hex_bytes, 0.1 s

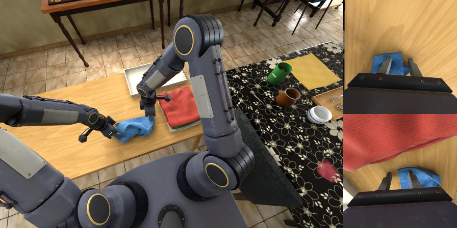R -108 711 384, -5 100 -4, 14 -4 -99, 46. L -279 710 286, 15 98 10, -71 4 71, 47. Base. Camera 726, 0 88 48, 100 0 0

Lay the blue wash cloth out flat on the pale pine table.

80581280080A802800A718027F47FF7FB809800A82800800800
